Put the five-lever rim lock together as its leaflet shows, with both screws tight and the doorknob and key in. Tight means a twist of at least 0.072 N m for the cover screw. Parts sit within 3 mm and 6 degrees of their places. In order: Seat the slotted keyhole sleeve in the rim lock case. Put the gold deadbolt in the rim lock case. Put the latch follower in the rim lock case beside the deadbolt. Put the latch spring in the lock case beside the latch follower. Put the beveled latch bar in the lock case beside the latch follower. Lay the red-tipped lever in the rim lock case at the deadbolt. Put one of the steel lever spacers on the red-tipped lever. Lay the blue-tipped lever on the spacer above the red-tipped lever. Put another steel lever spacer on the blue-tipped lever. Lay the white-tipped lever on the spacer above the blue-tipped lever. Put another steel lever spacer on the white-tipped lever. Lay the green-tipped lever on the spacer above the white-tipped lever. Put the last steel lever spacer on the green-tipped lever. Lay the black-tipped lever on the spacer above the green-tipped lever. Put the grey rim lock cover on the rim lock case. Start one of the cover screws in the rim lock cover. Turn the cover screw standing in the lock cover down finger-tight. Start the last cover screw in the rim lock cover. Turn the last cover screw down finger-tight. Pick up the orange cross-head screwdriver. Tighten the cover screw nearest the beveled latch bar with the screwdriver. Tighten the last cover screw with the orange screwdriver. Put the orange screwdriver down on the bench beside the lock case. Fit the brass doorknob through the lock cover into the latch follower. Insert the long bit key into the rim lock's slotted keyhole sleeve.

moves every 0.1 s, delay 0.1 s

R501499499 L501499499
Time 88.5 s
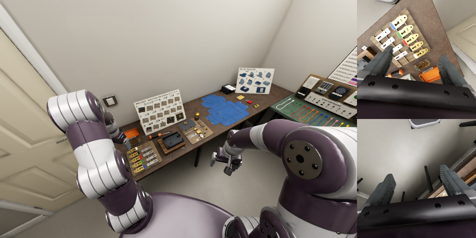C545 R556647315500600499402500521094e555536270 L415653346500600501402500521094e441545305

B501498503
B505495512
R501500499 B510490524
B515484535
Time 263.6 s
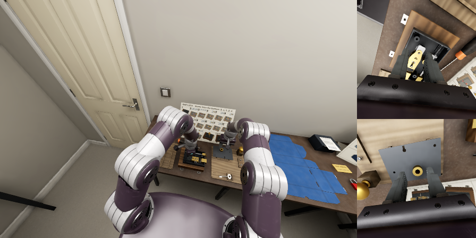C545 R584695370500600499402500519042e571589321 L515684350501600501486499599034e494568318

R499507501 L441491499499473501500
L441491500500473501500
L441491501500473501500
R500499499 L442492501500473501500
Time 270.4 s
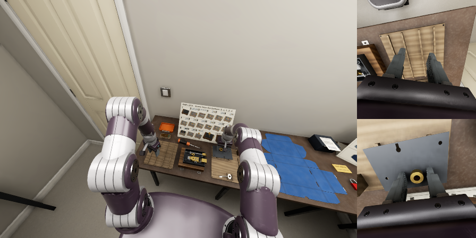C545 R584706372500600500401500516025e571599324 L460676351501600501414500552046e461557317

hold
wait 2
R500487499
R497475498
R484467495500501500500
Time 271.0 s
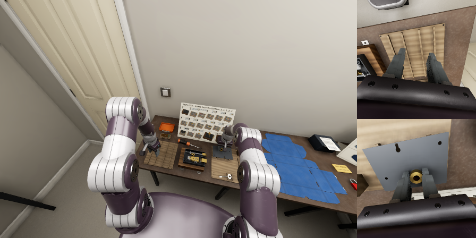C545 R583703372500600500401500516025e571595322 L460676351500600501414500552046e461557317

R469466490
R455477487
R445490485
R441498485499501500500
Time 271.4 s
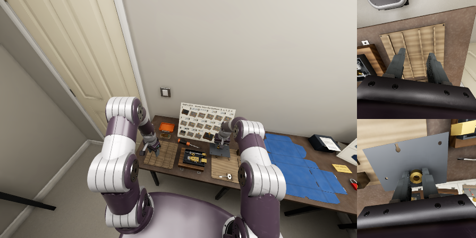C545 R569692369500600500402500517025e560583320 L460676351500600501414500552046e461557317

R441499484
R441498484500501501500
R442498484
R449499485
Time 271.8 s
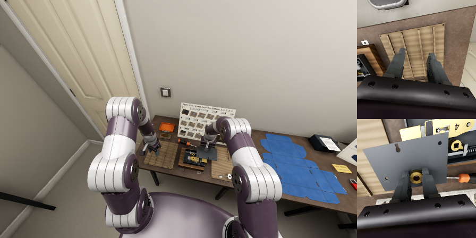C545 R544692362501600500402501519025e545580317 L460676351500600501414500552046e461557317

R459500487
R475502492
R488505496
R496503498
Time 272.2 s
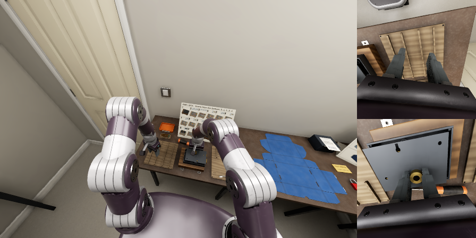C545 R530694358500600500402500519025e539580316 L461676351501600501414500552046e462557317

hold
R500498499500501500500
hold
hold
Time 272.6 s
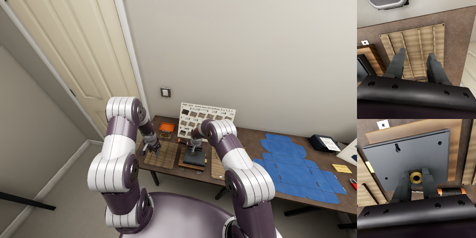C545 R529694358500600500402500520025e538581316 L460676351501600501414500552046e461557317

R501499498
R500500498499500500500
hold
R500499499
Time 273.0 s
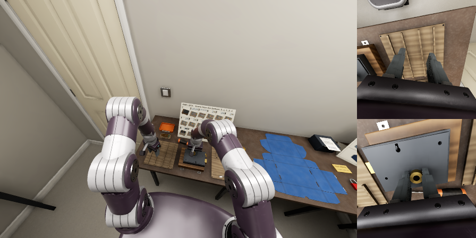C545 R529695358500600499402500520025e538581317 L461676351501600501414500552046e461557317

R501499498
R502499498
R501499499
hold
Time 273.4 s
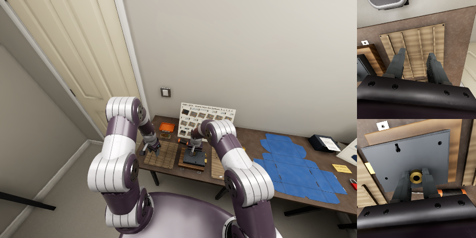C545 R529695358500600499402500520025e538581317 L461676351501600501414500552046e461557317

R501499500
R502499499
R501499499
R500499500
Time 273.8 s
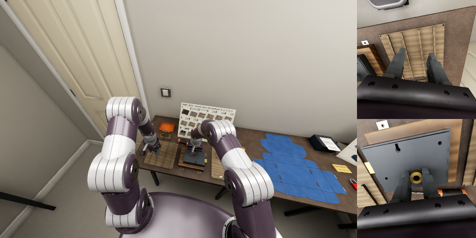C545 R529695358500600499402500520025e538582317 L461676351501600501414500552046e461557317

R500500499
hold
R501499498
hold
hold
